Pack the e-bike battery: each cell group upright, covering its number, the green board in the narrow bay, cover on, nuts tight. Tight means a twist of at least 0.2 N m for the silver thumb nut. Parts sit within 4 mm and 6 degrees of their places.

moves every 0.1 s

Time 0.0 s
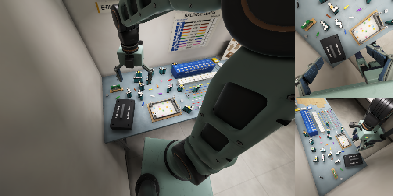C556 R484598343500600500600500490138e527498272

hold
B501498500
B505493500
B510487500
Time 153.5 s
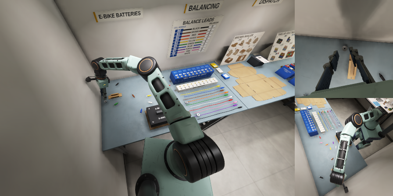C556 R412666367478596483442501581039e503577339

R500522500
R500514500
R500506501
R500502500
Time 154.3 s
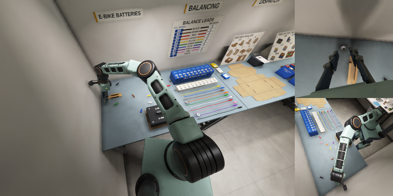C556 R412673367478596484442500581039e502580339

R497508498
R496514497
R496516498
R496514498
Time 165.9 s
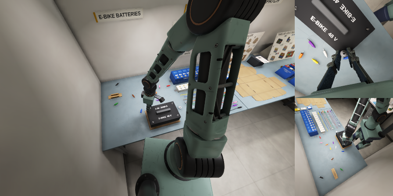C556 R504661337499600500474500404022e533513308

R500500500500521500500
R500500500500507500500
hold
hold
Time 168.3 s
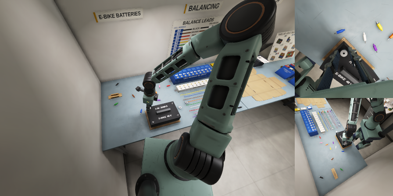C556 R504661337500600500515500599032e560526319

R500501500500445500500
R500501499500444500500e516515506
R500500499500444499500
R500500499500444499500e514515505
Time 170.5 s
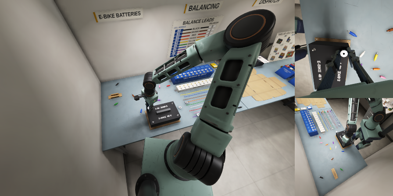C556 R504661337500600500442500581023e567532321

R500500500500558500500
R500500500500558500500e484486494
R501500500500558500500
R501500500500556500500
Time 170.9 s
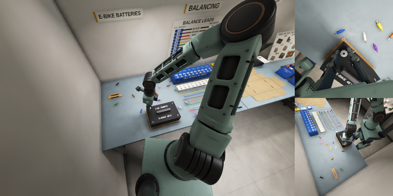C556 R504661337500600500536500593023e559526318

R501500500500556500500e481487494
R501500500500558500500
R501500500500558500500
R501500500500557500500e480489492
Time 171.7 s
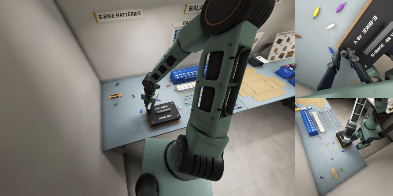C556 R504661337499600500587500450023e542516312

R501500500500558500500
R501500500500557500500e481494493
R500500499500557500500
R500500499500557500500
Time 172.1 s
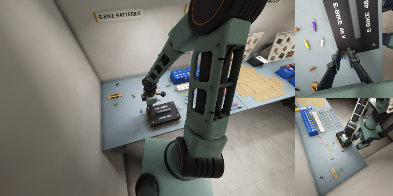C556 R504662337499600500528500404023e533514309

R500500499500556500500
R500500499500549500500
R500500499499538500510e477497491
R500499500499522500509
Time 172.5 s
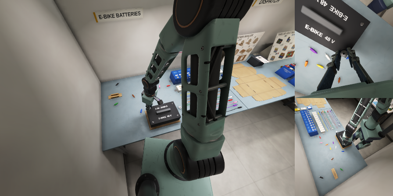C556 R504662337499600500448500415024e524512305

R500499500500507499500
hold
hold
hold
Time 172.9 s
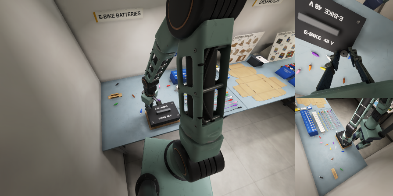C556 R505661337500600500442500418033e522512304

R499500500500484500500e500500500
R500500500500467500500
R500500500500455500500
R501501500500447500500
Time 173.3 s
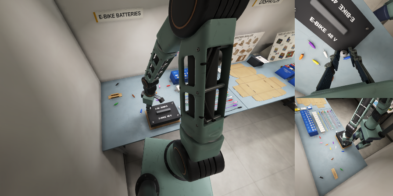C556 R504661337500600500471500404033e524512305

R501501500500443500500
R500500501500443500500
R500500501500442500500e520504508
R500500500500443500500
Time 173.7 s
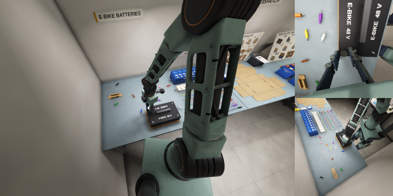C556 R504661337500600500563500422033e532513308

R500500500500444500500
R500500500500443499500e521506509
R499500500500443500500
R500500501500444500500
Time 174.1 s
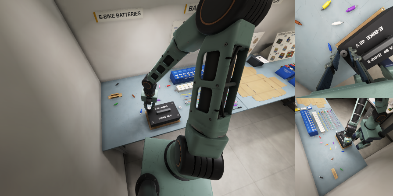C556 R504661337500600500599500487033e541516312

R500501500500444500500
R499500500500443499500
R500500500500443499500e522511509
R500500500500442500500
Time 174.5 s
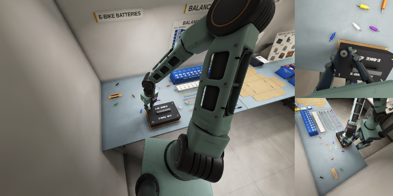C556 R504661337500600500568500574033e549520315

R500501499499443500500
R500500499500444499500
R499500500500442500500e520514507
R500500499500443500500
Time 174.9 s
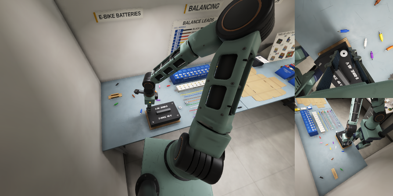C556 R504661337500600500487500599033e558525318

R501500500500443500500e519515507
R500500500500442499500
R500501500500443499500e517516507
R500501499500444500500
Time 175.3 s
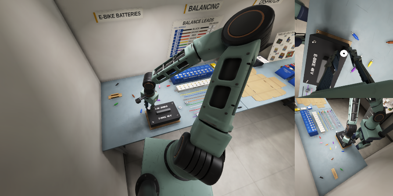C556 R504661337500600500416500555033e566532321

R501500499500451500500
R501500500500461500482
R499500500500478500500
R500500501500493500500
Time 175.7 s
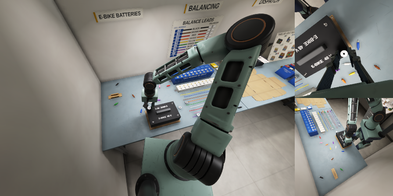C556 R504661337500600500400500500024e570535322

hold
hold
R500500500500500500491
hold
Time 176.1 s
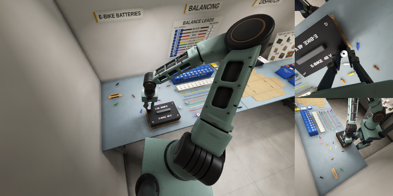C556 R504661337500600500400500500022e570535322

hold
R500500500500516500500e498498499
R500500500500534500500
R500500500500547500500
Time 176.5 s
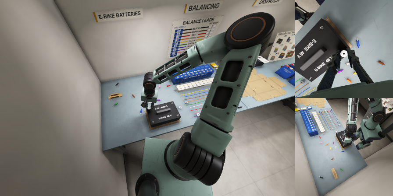C556 R504661337500600500403500524022e568534322

R500500500500554500500e487487496
R500500500500558500500
R500500500500558500500
R500500500500559500500
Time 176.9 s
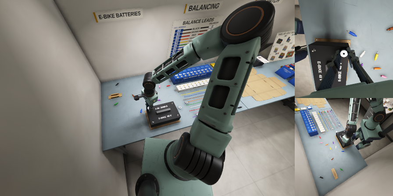C556 R504662337500600500444500583022e561528320

R500500500500559500500e483487493
R500500500500559500500
R501500500500559500500
R501500500500559500500
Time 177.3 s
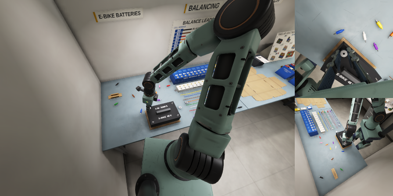C556 R504661337500600500529500596022e553522316

R501500500500558500500e481489493
R501500500500558500500
R501500500500559500500
R501500500500558500500
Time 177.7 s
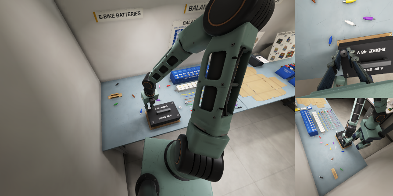C556 R504662337500600500593501538022e544517313

R501500500500558500500e481492492
R501500500500558500500
R501500500500558500500
R501500500500559500500
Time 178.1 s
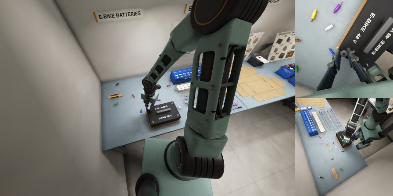C556 R504662337500600500582500443022e535514310

R501500500500559500500e482496493
R500500500500558500500
R500500499500558500500
R500500499500558500500
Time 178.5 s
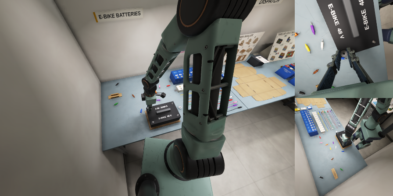C556 R504662337500600500507500400022e527512306

R500500499500557500500
R500500499500550500500
R500500499500539500511
R500500500500522500500e488500496
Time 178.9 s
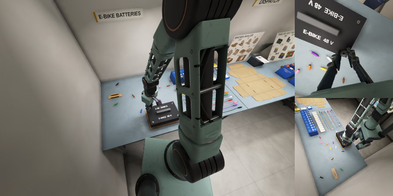C556 R504662337500600500438500422022e520512303

hold
R499499500
hold
R500500500
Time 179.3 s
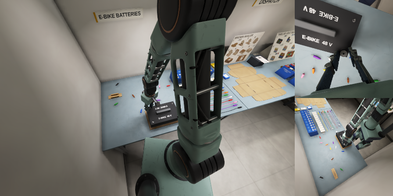C556 R504662337500600500433500426033e518512303

hold
hold
hold
R500500500500484500500
R500500500500467500500
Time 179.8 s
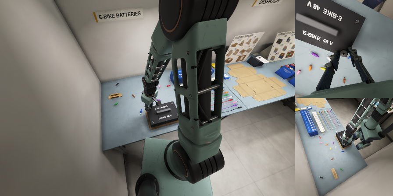C556 R504662337500600500441500420033e519512303

R501500501500454499500
R501500501500446499500
R500500500500443500500e520502508
R500500500500442500500
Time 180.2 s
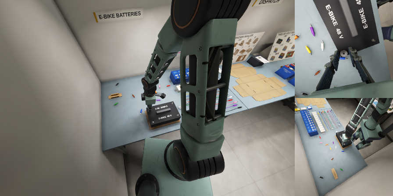C556 R504662337500600500524500403033e525512306

R501500500500442500500
R500500500499442500500
R500500500499441500500
R500500501500441500500e521506509
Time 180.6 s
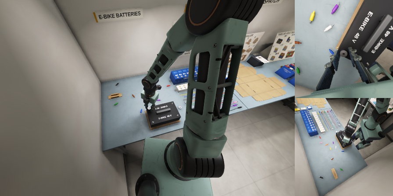C556 R504662337500600500586500448033e533514309

R499501500500442500500
R499501500500442500500
R500500500500442500500
R500500500500442500500e523509508
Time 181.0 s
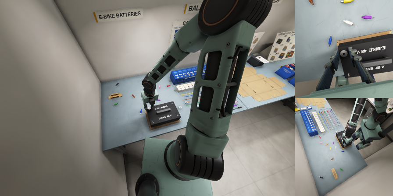C556 R504662337500600500590500543033e542516312

R500500500500442500500
R500500500500441500500
R500500499500442499500e521511508
R499500499500442499500
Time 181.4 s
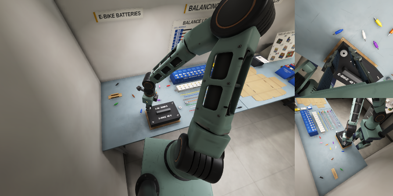C556 R504661337500600500523500597033e551521316

R500501500500442500500
R500501500500441500500
R500500499500441500500e521515508
R500500499500442500500
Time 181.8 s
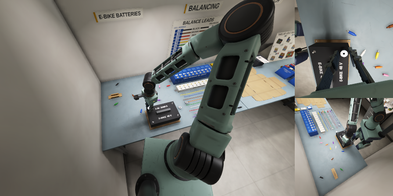C556 R504662337500600500448500585033e560527319

R500500500500443500500
R500500500500443499500e516515506
R500500500500450499500
R501501500500460500482
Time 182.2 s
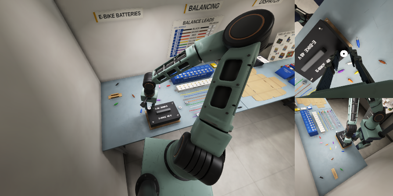C556 R504662337500600500401500513033e567533322

R500500500500477500500
hold
R500500500
hold
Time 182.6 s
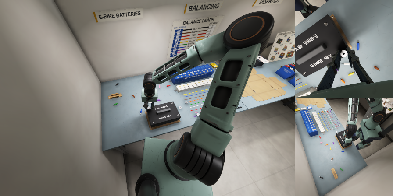C556 R504662337500600500400500500022e568534322

hold
R500500500500500500492
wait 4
R500500500500516500500
R500500500500534500500e494493498
R500500500500547501500
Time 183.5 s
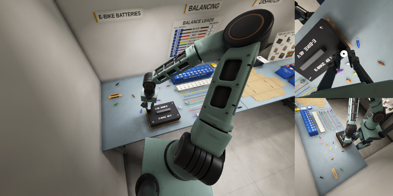C556 R504662337500600500401500516022e566533322

R500500500500554501500
R500500500500558500500
R500500500500559500500e483486493
R500500500500559500500
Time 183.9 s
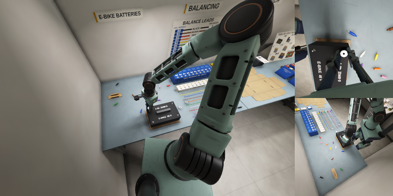C556 R504662337500600500453500588022e560526319

R500500500500559500500
R500500500500558500500
R501499500500559500500e481488493
R501499500500559500500
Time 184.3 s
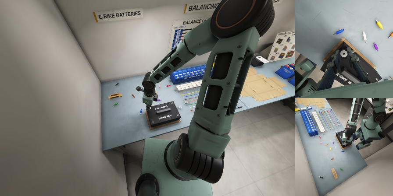C556 R504662337500600500529500596022e551521316

R501499500500558500500
R501499500500559500500
R501499500500558500500e481491492
R501499500500559500500
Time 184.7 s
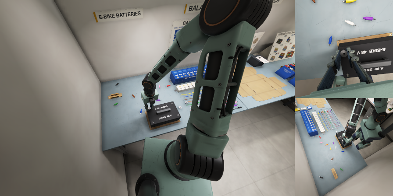C556 R504662337500600500596500527022e542517313

R501499500500558500500
R501499500500559500500
R501499500500559500500e482495491
R501499500500558500500
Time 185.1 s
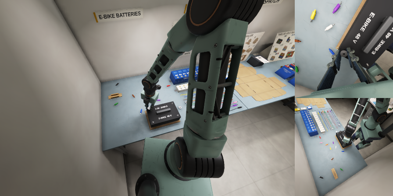C556 R504662337500600500582500442022e533514309

R501499499500557500500
R500499499500558500500
R500499499500558500500e483497493
R500499499500559500500
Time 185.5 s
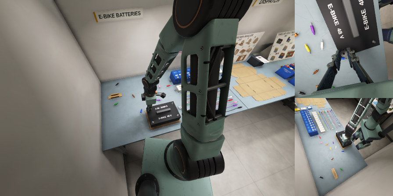C556 R504662337499600500507500400022e525512306

R500499499500556500500
R500499499500549500500
R500499499500539500511
R500499500500523500500
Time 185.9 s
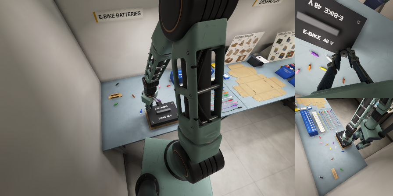C556 R504662337500600500443500418022e518512303

hold
R500499500
hold
hold
hold
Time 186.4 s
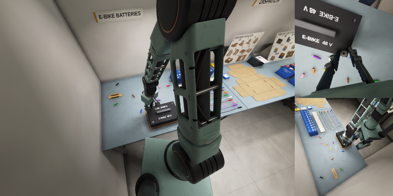C556 R504662337500600500433500426033e518512303

R500500500500484500500
R500500501500467500500
R500500501500453499500
R500500500500446499500
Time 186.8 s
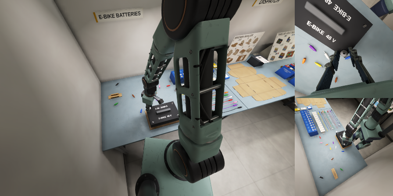C556 R504662337500600500461500408033e521512304

R500500500500443500500
R501500500499442500500
R501500500499442500500
R500501501500442500500e520504508
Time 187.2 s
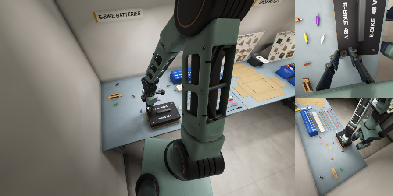C556 R504662337500600500555500417033e528513307

R500501500500442500500
R500500500500442500500
R499500500500442500500
R499500500500442500500e521506509
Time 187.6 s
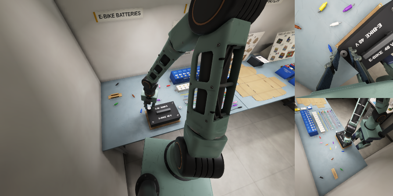C556 R504661337500600500598500479033e536514310

R499500500500442500500
R500500500500442500500
R500500500500441500500
R500500500500442499500e523511509
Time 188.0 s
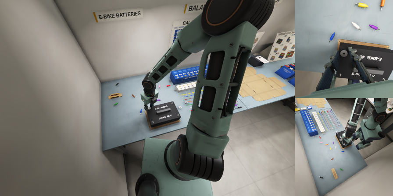C556 R504662337500600500571500571033e545518313

R500501500500442499500
R500501500500442500500
R500500499500442500500
R500500499500442500500
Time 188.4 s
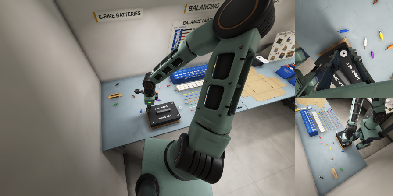C556 R504662337500600500490500599033e554523317

R500500499500443500500e521515508
R500500500500443499500
R500500500500442499500
R500500500500443500500e518516506
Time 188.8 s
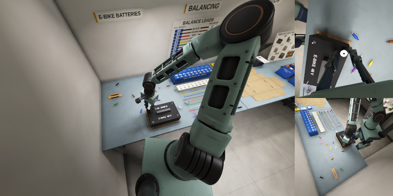C556 R504662337500600500424500565033e562529320

R501500500500450500500
R501501500500460500482
R500501499500477500500
hold
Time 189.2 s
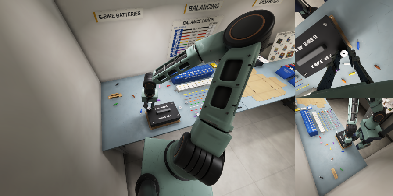C556 R504662337500600500400500502025e567533322

hold
hold
hold
hold
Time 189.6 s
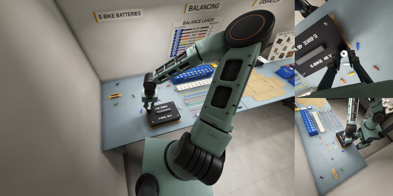C556 R504662337500600500400500500023e568533322

hold
R500499500500516500500
R500499500500533500500e492493498
R500499500500546500500
